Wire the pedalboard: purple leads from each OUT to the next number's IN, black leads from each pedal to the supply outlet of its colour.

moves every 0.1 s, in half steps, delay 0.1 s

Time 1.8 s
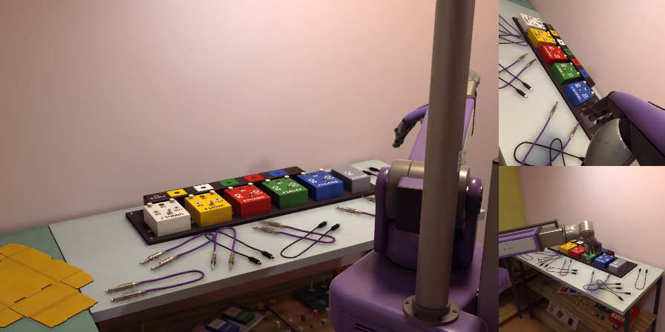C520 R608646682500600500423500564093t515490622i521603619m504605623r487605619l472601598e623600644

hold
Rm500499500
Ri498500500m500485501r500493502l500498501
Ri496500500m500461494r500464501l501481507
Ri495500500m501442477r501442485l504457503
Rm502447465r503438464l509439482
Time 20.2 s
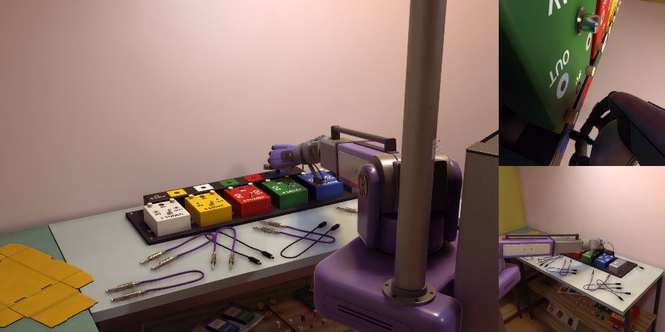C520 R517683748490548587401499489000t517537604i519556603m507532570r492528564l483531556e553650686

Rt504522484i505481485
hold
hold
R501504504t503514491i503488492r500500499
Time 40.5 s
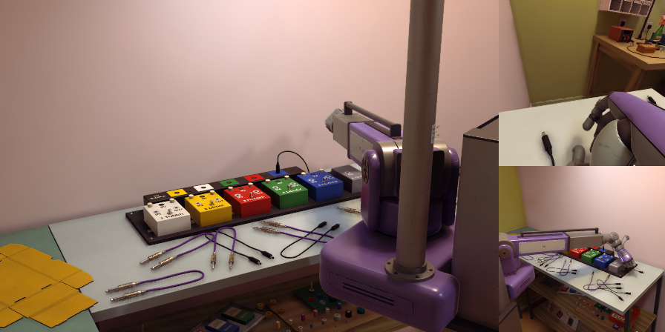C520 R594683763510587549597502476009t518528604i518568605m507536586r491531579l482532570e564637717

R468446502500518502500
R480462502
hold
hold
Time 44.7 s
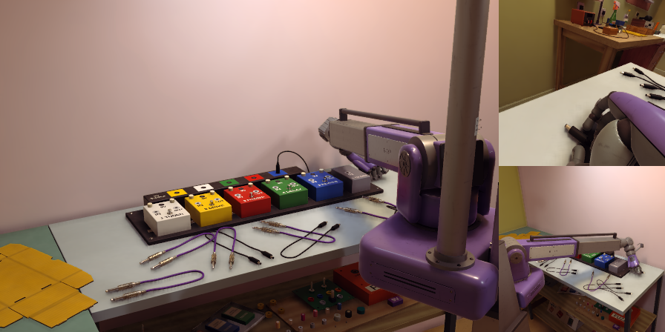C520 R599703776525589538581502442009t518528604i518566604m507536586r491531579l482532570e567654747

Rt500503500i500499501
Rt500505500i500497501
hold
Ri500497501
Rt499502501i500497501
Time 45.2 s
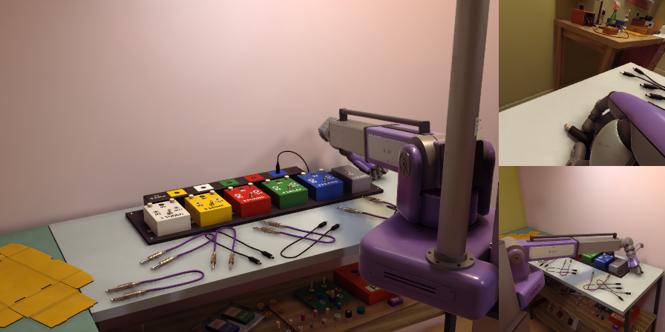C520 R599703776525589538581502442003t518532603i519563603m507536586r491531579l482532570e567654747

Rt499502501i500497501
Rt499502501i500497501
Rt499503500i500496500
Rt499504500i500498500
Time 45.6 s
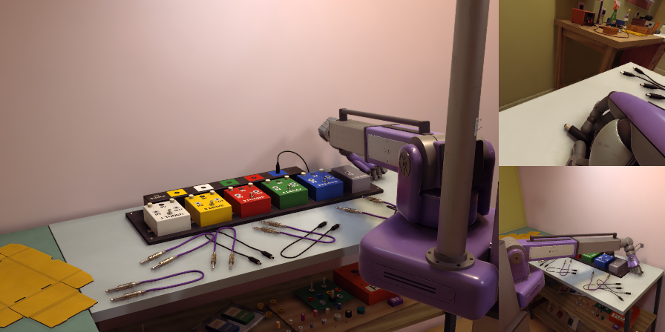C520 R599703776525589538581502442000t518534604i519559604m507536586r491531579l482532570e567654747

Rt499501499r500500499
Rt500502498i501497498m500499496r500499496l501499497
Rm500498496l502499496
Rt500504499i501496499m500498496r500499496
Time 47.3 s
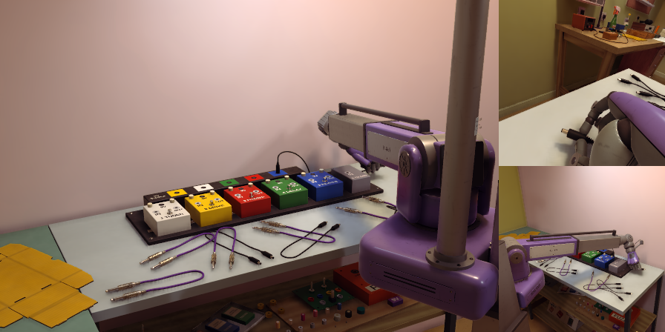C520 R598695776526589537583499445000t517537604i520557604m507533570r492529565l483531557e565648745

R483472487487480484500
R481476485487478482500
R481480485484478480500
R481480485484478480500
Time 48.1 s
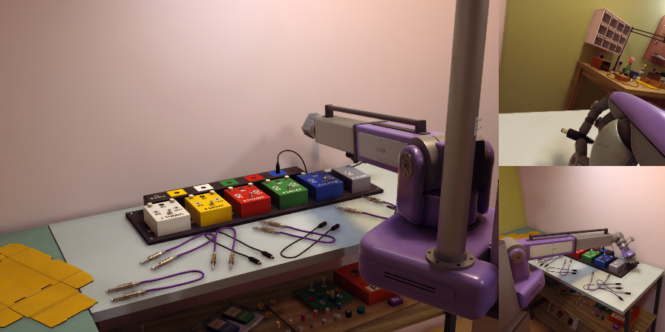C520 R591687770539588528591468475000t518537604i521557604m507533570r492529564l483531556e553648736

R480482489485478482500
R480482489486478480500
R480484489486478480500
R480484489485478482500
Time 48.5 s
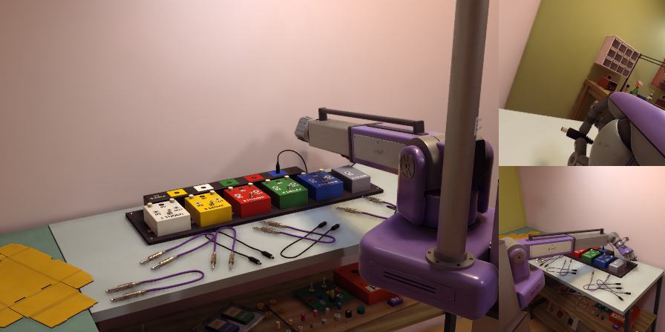C520 R587683768545585526589456491000t519537604i521558604m507533570r492529564l483531556e549649732

R480484489485478482500
R480484489485478482500
R480486489487478482500
R482486489487478482500
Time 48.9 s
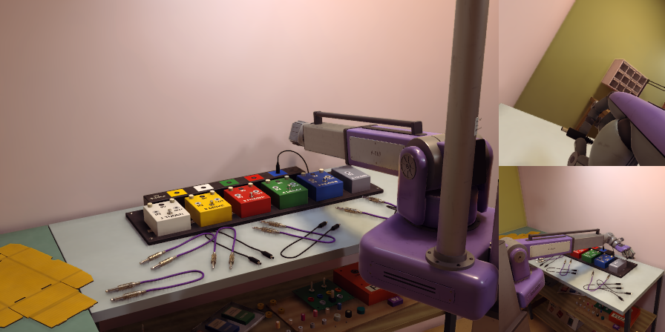C520 R583680766552582524582444512000t519537604i521558604m507533570r492529564l483531556e544650724

R481486487487478482500
R479486487484478480500
R479486487484478480500
R480488489485476482500
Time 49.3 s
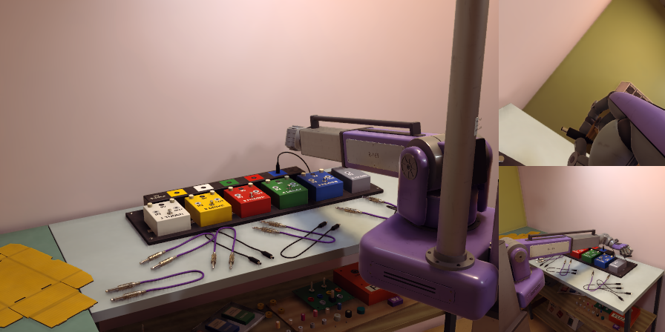C520 R579678764559577524570436530000t519537604i521558604m507533570r492529564l483531556e541651717

R481488487485476482500
R481488487487478482500
R481488487487478482500
R481488487485478482500
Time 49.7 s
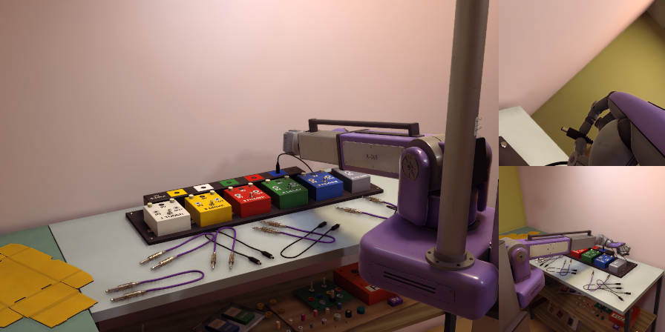C520 R576675762564572526558432545000t519537604i521558604m507533570r492529564l483531556e540652712

R481488485485478482500
R481488485485478482500
R481490487487478482500
R481490487487478482500
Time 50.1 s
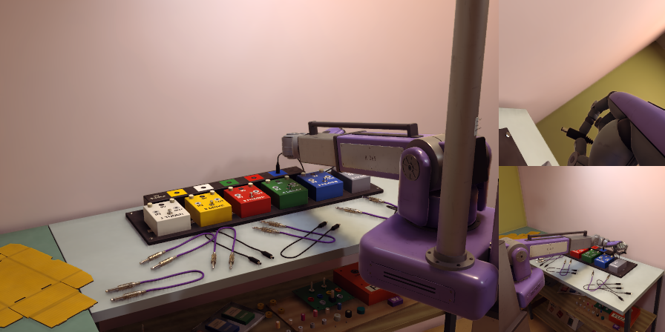C520 R571673759569566530538432562000t519537604i521558604m507533570r492529564l483531556e539652703

R481490485485478482500
R481490485485476482500
R481490485484476480500
R481492485487478482500
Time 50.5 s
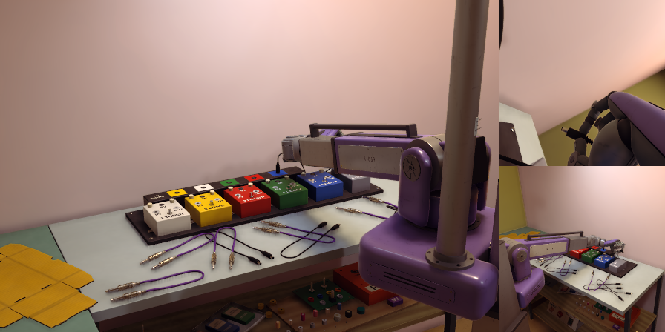C520 R567671757572560534519435574000t519537604i521558604m507533570r492529564l483531556e540651695

R481492485487478482500
R481492485485478482500
R481492485485478482500
R481494485485478482500
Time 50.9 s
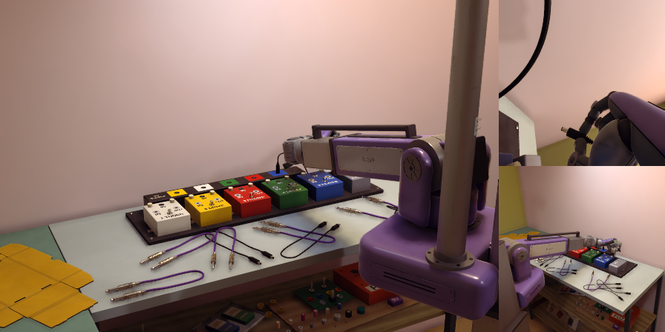C520 R563669754574554539499442582000t519537604i521558604m507533570r492529564l483531556e541650689

R481494485485478482500
R479496485485476482500
R479496485485476482500
R481498485485478482500
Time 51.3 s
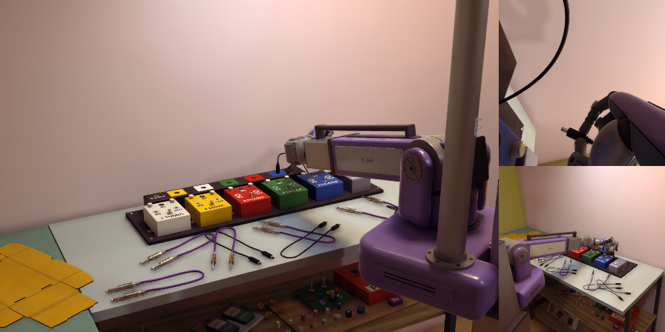C520 R559669752574549546478453585000t519537604i521558604m507533570r492529564l483531556e542648683

R481500485487478482500
R481500485487478482500
R481502485485478482500t503508495
R481506485485478482500
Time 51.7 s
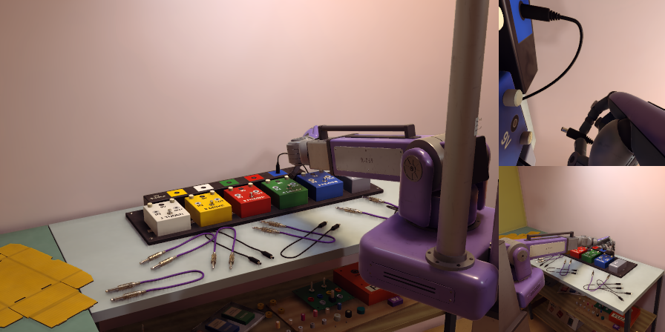C520 R555669749573545552460465585000t519537604i521558604m507533570r492529564l483531556e544647678

R481508485485478482500
R483510485485478482500
R483512485485478482500
R481514485485476482500
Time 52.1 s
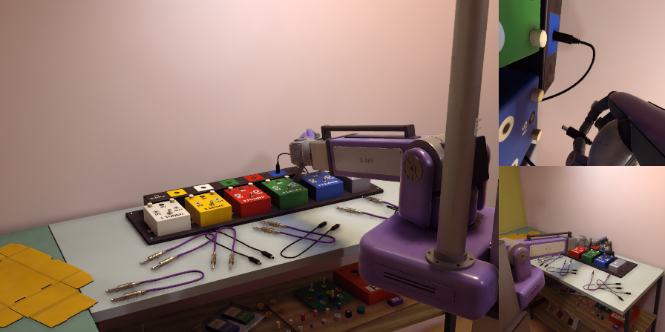C520 R551671747570541558446479581000t521537604i521558604m507533570r492529564l483531556e545646675

R481514485485476482500
R483516487485478482500t500509495i500491494
R486514488487482486500t500508496i500492495
R488510490490486490500
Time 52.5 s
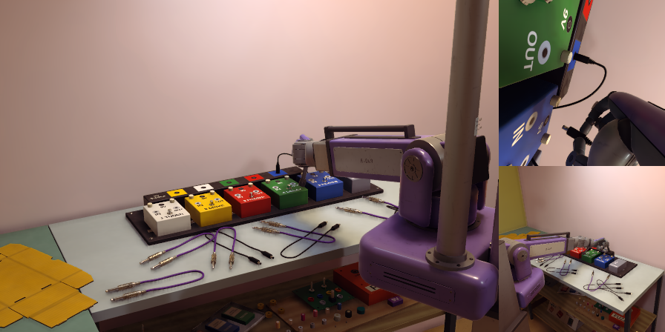C520 R547674744566539564432494573000t520537604i519558604m507533570r492529564l483531556e547646672

Ri502493496
R498502498498496498500t501508495
hold
hold
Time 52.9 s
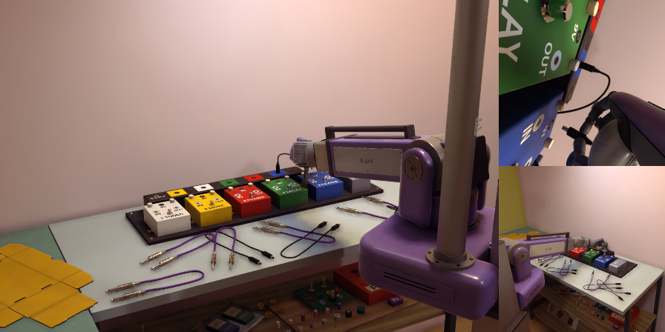C520 R546675743564539567428499569000t520537604i520558604m507533570r492529564l483531556e547646671

R502498500
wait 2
R504500499
hold
Ri500492495
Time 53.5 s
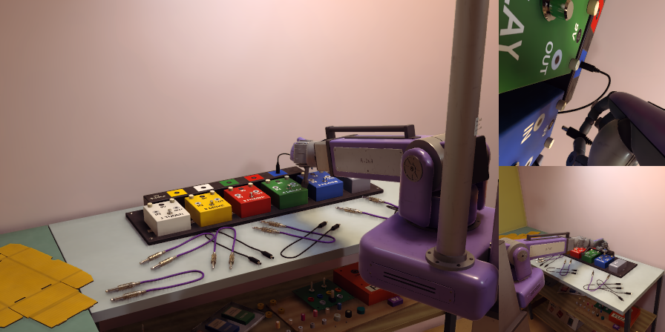C520 R546675743564539567428499569000t520537604i520558604m507533570r492529564l483531556e548646671

hold
hold
hold
R502502502491498497500
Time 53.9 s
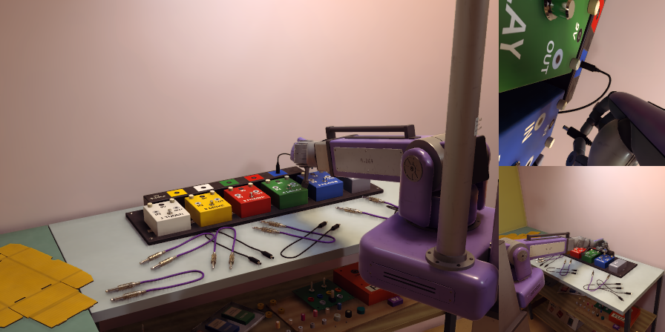C520 R546675743564539567428499569000t520537604i519558604m507532570r492529564l483531556e548646671

R502504502485494495500
R501504504479490494500
R501504504476490492500
R501504504478490492500
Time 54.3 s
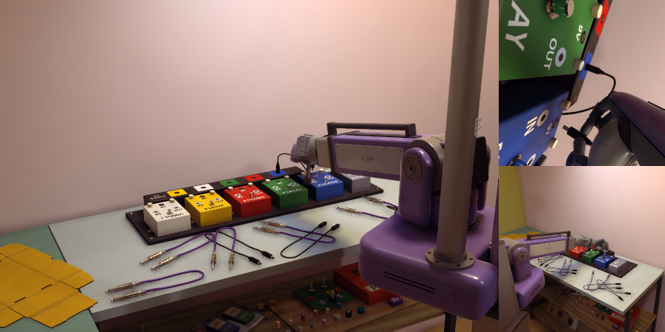C520 R546676744562544565425510566000t520537604i519558604m507532570r492529564l483531556e548643672

R500504502483492495500
R500500500489494498500
Rt500508496
R502498500498500500500
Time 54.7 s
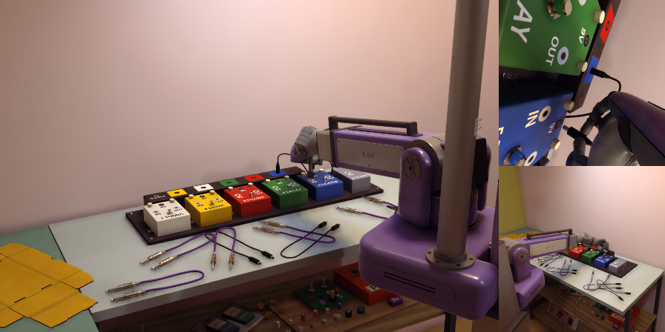C520 R546677744561548563422519560000t520537604i519558604m507532570r492529564l483531556e549640676

R502500500
hold
R502502498
R502504498498498500500
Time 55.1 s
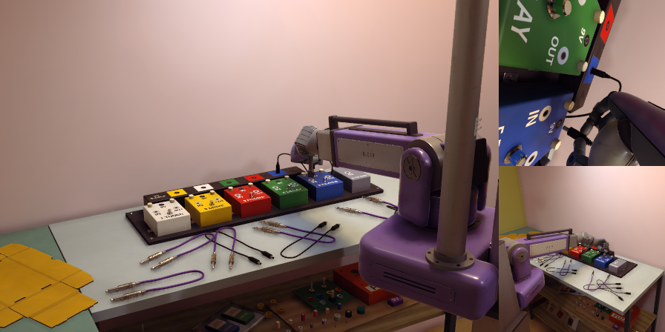C520 R546677744561549563423519560000t520537604i519558604m507532570r492529564l483531556e549640676

R502508498496498501500
R502510500
R500512500
R500510500
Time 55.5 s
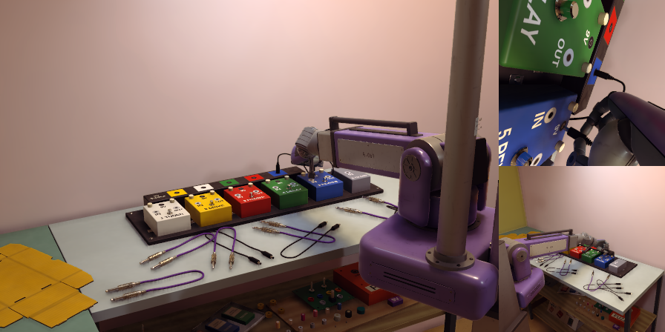C520 R546679744560550562422520559000t520537604i519558604m507532570r492529564l483531556e550640676

R500508498
Rt500509495i502491494
Rt500510494i502490493
Rt501512493i503488492
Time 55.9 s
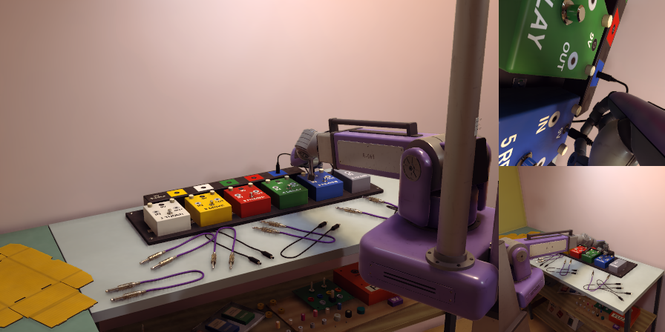C520 R546680744560550562422520559000t518537604i519557604m507532570r492529564l483531556e550642676

Rt502514491i503487491
Rt502515490i503486490
Rt503520487i504482487
R502508500t503521486i505481486
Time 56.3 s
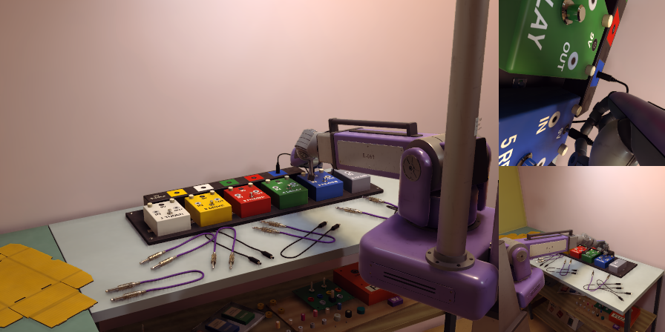C520 R546681744560550562422520559000t518537604i519557603m507532570r492529564l483531556e550642676

R504514499t503521485i504481485
R504516499t503522484
R506518501
R506520501
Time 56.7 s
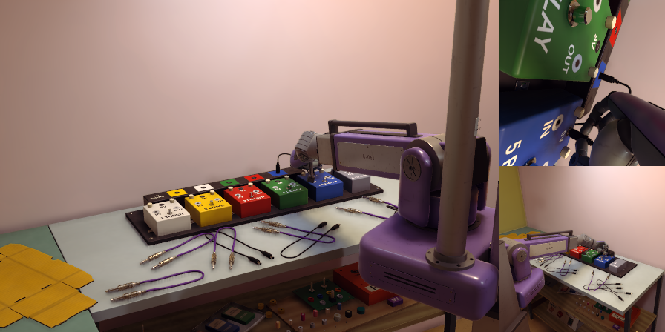C520 R546682744560550563422519559000t517537604i519557603m507532570r492529564l483531556e550643676

R506520501
hold
R506518501
hold
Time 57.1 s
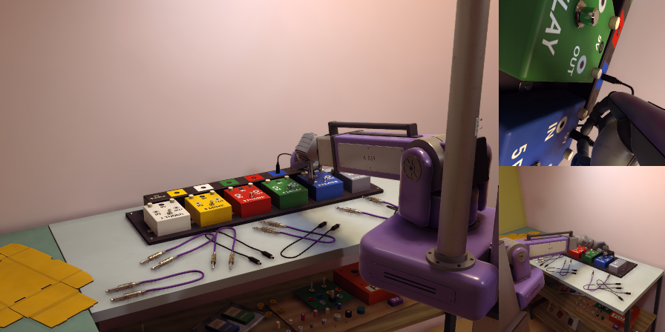C520 R546683743560550563422519559000t515538604i519557603m507532570r492529564l483531556e550644676

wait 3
R507510503t506522483i505479483
Rt506523482i505478482
R509514503
R509518505
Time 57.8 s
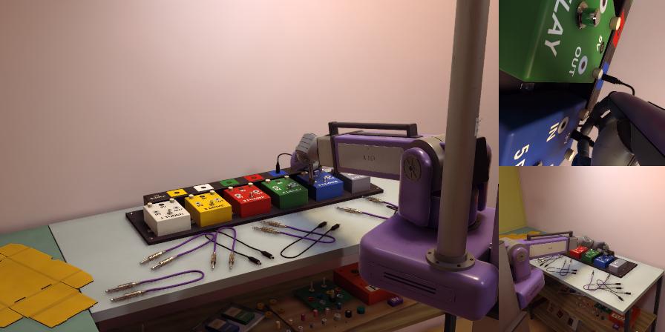C520 R546683743560550563422519559000t514538604i519557603m507532570r492529564l483531556e550644676

R507518505
hold
R509518505
R511516502
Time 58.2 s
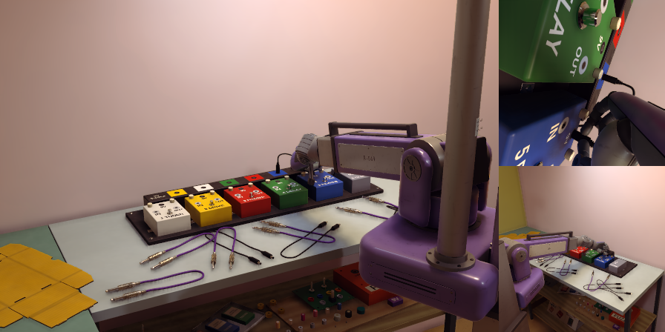C520 R546684743559550563422519559000t514538604i519557603m507532570r492529564l483531556e550645676

R509516503
hold
hold
R507508505t504513492i503488492r500500499
R507500505t500499500i500499500r500500501
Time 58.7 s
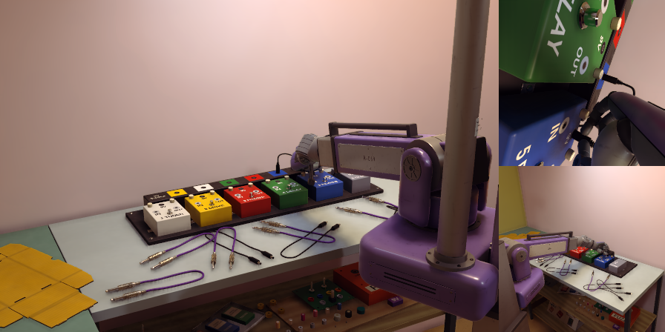C520 R546684743559550563422519559000t514538604i519557603m507532570r492529564l483531556e550644676

R507498505i500501500r499500500
Rr500500499
R507500503t500499500i500501500r500500499
Rt500498500i500501501
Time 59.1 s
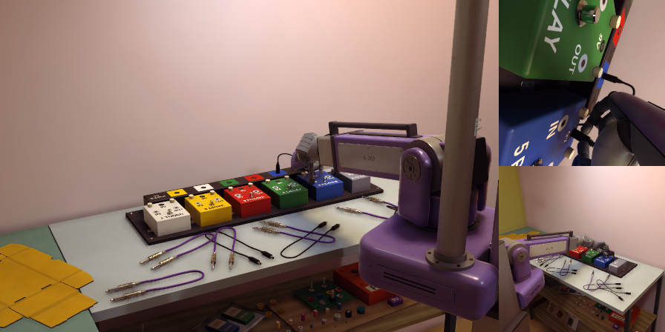C520 R546683743560550563422520559000t514536604i519559603m507532570r492529565l483531557e550644676

R505498503t500494501i499505502m500500501r500500501l500500501
R502496500t501490501i498510503m500500503r500500504l500500502
R492486489t503491502i498512503m500502511r499502509l500500508
R479476475t503496499i499507501m500501507l500499508
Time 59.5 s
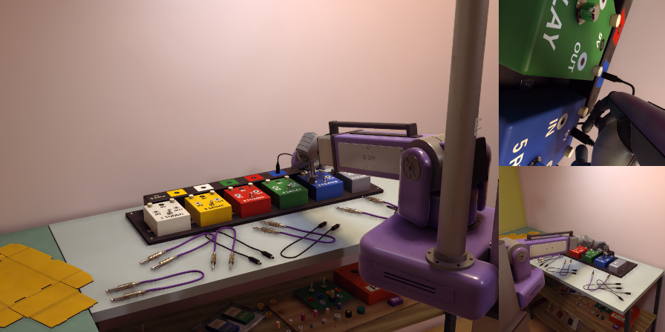C520 R546683743560550562422520559005t514529605i518565605m507532572r492528567l483531558e550644676

R474466468501506506500i500501500m499503509r499502508l499501510
R476460470500512512500t501501499i500498499m499503508r500501503
R490464477500520520500r500501503
R504472487499524527500m500501505l500501502
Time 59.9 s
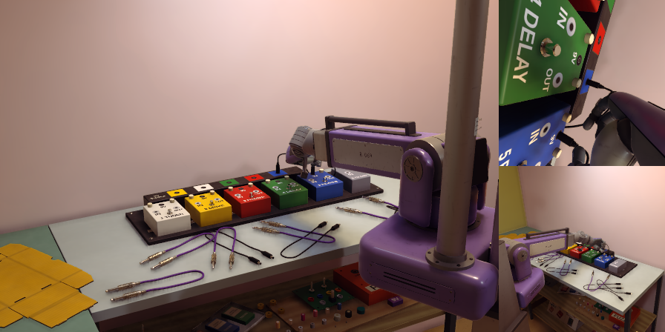C520 R542675737561555558425514565010t517527604i517569605m506536584r491531576l482531568e546637671

R513478494499526531500i500499500l500501502
R515480495499526531500r500500501
R515482495499526531500
R515486495499528531500
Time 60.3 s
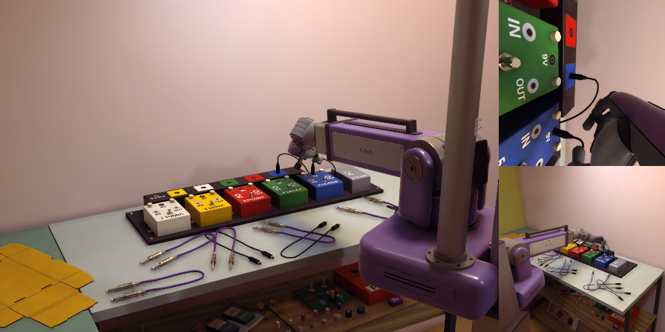C520 R544672736558566548435501576010t517527604i517568605m506536587r491531578l482532570e547633671

R515488493499528531500
R515488493499526531500
R515488495499526531500
R515490495499526531500
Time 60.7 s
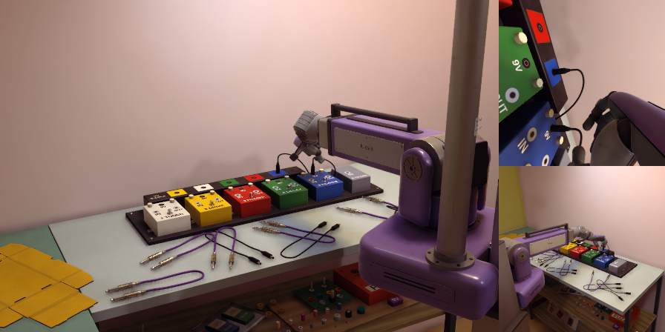C520 R547670734549580536454488588010t517527604i517568605m506536587r491531578l482532570e550629671

R515492493499528531500
R515492493499528531500
R515490493499528529500
R517490493499526529500
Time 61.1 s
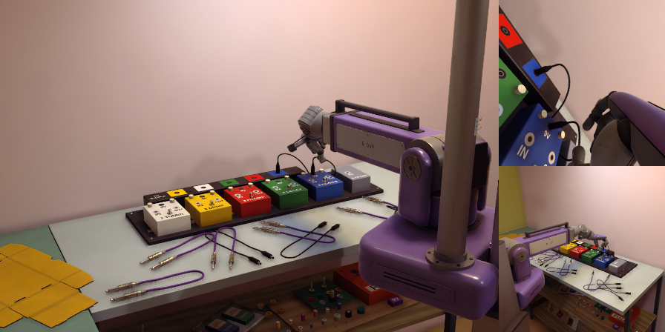C520 R549669733537589527475481595010t517527604i517568605m506536587r491531578l482532570e553626671

R517494493499526531500
R517496493499526531500
R515496493499526531500
R515496493499528529500
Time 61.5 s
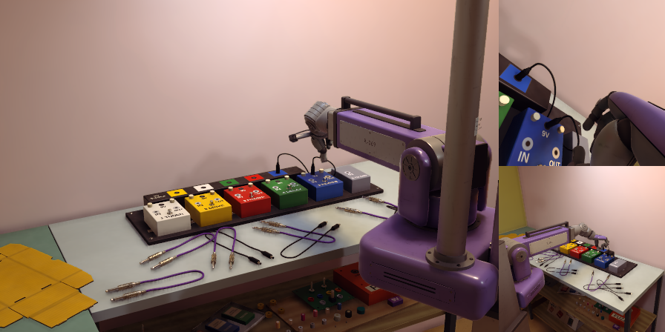C520 R552668731521595521497479598010t517527604i517568605m506536587r491531578l482532570e556624671

R517498493499528531500
R515500493501526528500
R513500494500520524500
R511500494499516518500
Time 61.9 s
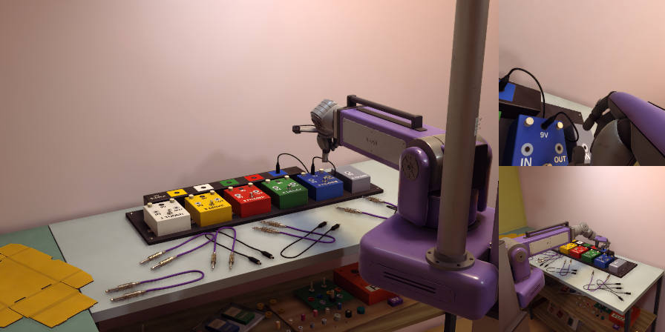C520 R554668730506598519519481596010t517527604i517568605m506536587r491531578l482532570e560623670

R508500497
hold
R500500500500500500500
hold
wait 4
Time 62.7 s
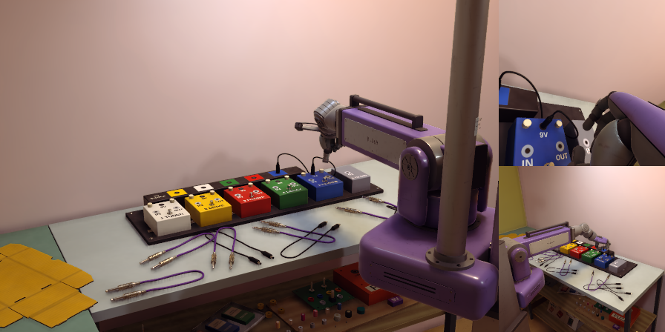C520 R554668729502598518523482596010t517527604i517568605m506536587r491531578l482532570e561623670

R500500500
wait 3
B496499500
B486496500
B471491500
B458487500
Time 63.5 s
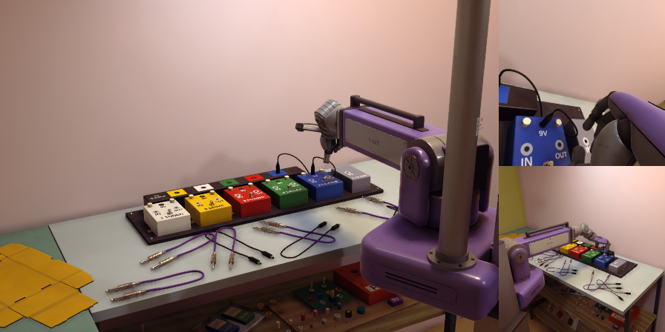C520 R557669728502598518523482596010t517527604i517568605m506536587r491531578l482532570e567623667

B449485500
B448485499
R498500500 B451485499
B459487500
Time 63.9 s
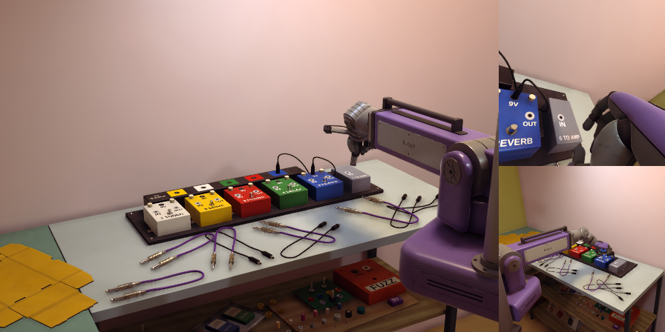C520 R577668720502598518523482596010t517527604i517568605m506536587r491531578l482532570e583623660

B471491500
B486496500
hold
hold
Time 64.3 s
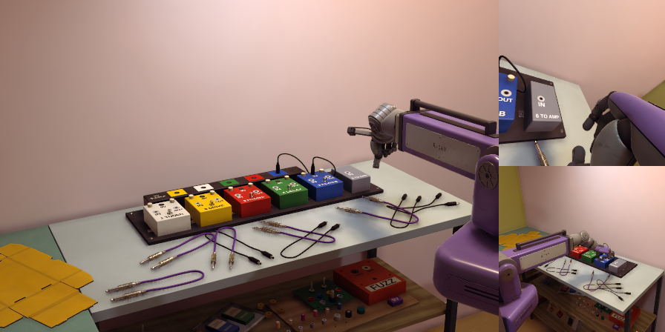C520 R589668714502598518523482596010t517527604i517568605m506536587r491531578l482532570e595623655

hold
hold
R508506501501506504500
R514516501500514510500
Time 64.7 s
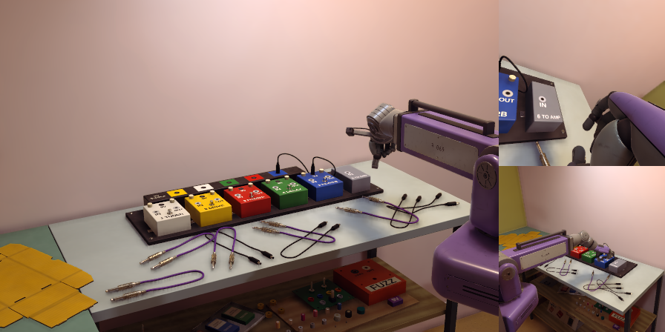C520 R589669715502598518524482595010t517527604i517568605m506536587r491531578l482532570e595624655

R520530500499520516500
R522538498500526520500
R522546496500530520500
R517548493500530520500
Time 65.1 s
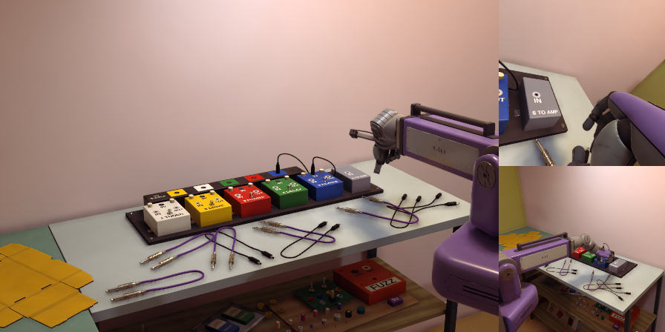C520 R592674715494598518537485592010t517527604i517568605m506536587r491531578l482532570e597627656

R513552492500530522500
R511550492500530522500
R509550494500530522500
R508548497500528520500
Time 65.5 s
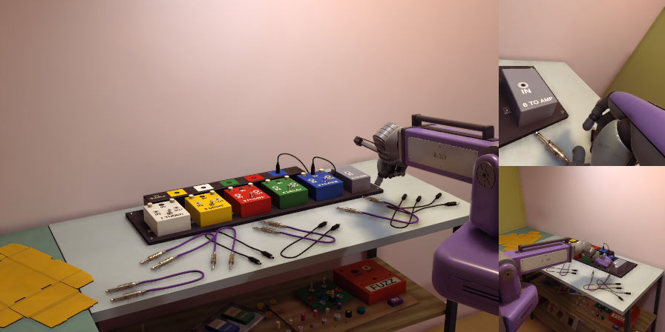C520 R594684714483596521557492582010t517527604i517568605m506536587r491531578l482532570e599635656

R506540499499524518500
R506530499498518513500
R504516499499510508500
R502506498
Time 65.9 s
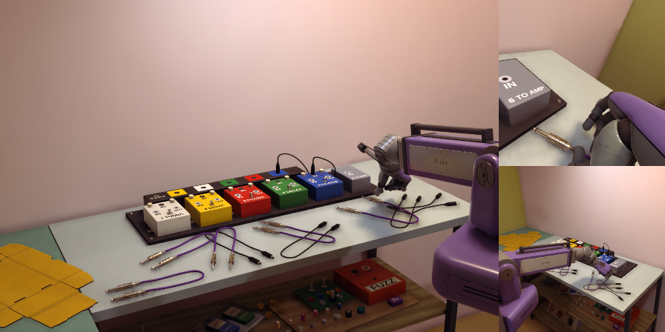C520 R595693713475594524571501570010t517527604i517568605m506536587r491531578l482532570e599641657

hold
hold
hold
R490514510498502498500
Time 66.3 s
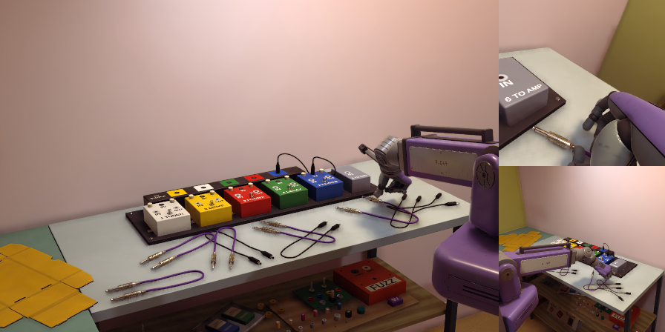C520 R595693713474593524572502570010t517527604i517568605m506536587r491531578l482532570e600642656

R481528518497502496500
R483534517497502496500
R490532512
R495530505
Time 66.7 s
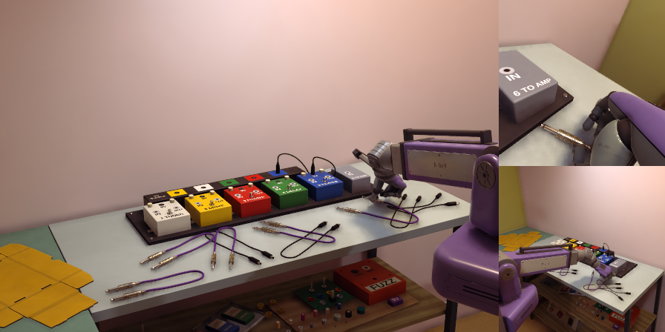C520 R592700716476594523573502569010t517527604i517568605m506536587r491531578l482532570e596647661

R496528503
R500516500
hold
Rt500503500i500498501
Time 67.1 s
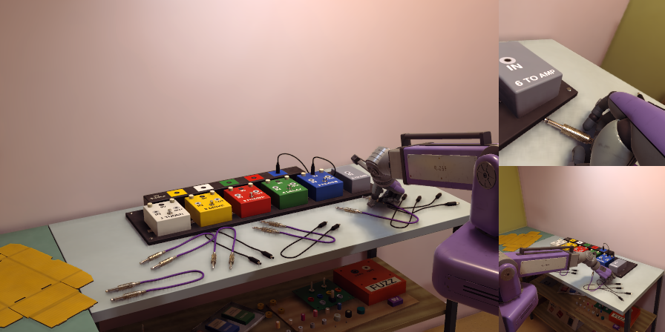C520 R592703717476594523572501569009t517527604i518567604m506536587r491531578l482532570e595649661

Rt500505500i500496501
hold
Ri500496500
Rt500502500i501496500
Rt500502500i501496500
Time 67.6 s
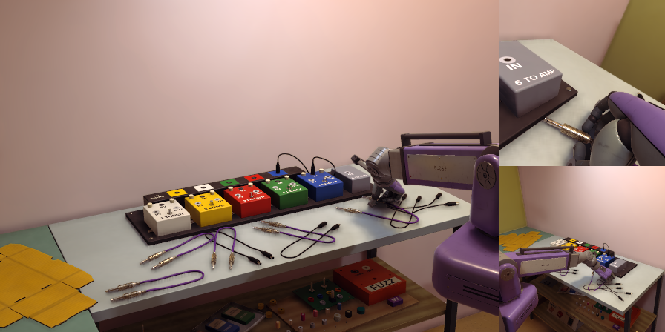C520 R592703717476594523573502569002t518532604i518562604m506536587r491531578l482532570e595649661

Rt500502501i501496500
Rt499503501i500496500
Rt499504501i500496500
Rt500501499i500499499r500500499
